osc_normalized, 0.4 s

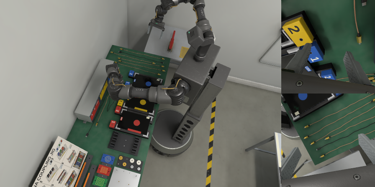R 480 -294 363, 0 34 -94, 100 0 0, 110. L 569 129 97, 0 -27 -96, 95 -30 8, 63. Base. Camera 10 875 1475, 22 -46 -86, -87 -50 5

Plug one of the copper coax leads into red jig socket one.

[0.000, 0.000, 0.000, 0.000, 0.000, 0.000, -1.00, 0.305, -0.184, -0.170, -0.191, 0.102, 0.678, -0.14, 0.000, 0.000, 0.000]
